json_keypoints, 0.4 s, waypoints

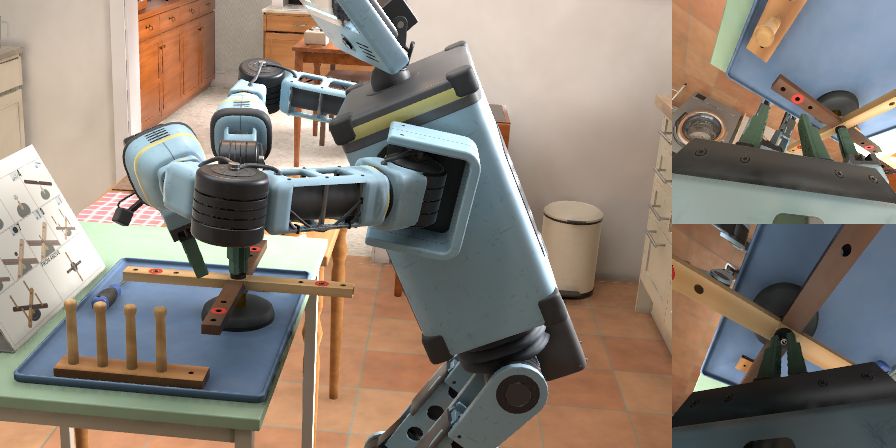R 374 4 108, 0 0 -100, 71 70 0, 10. L 403 210 189, -31 -14 -94, 41 -91 1, 42. Base. Camera 46 1662 759, 8 -95 -32, -99 -10 4
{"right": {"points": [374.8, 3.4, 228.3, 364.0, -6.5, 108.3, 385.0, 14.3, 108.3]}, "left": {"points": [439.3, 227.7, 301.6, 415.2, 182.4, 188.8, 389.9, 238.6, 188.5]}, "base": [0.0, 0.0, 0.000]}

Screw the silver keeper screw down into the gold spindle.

{"right": {"points": [375.4, 2.5, 228.4, 360.2, -11.7, 108.4, 389.9, 17.7, 108.4]}, "left": {"points": [439.2, 227.4, 301.5, 415.1, 182.0, 188.8, 389.9, 238.3, 188.4]}, "base": [-0.1, -0.1, 0.000]}
